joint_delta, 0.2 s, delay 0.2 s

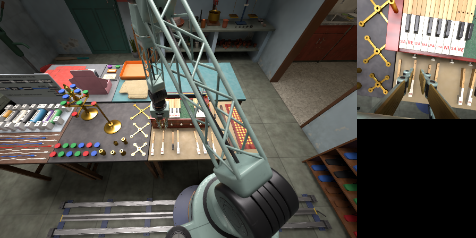R joints -14 55 125 -3 0 32, 615 146 140, 0 0 -100, -26 -97 0, 22. Torso joints 341. Base. Camera 50 190 1000, 56 -17 -81, -28 -96 0

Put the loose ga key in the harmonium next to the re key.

R487573485516442497500 B500500500
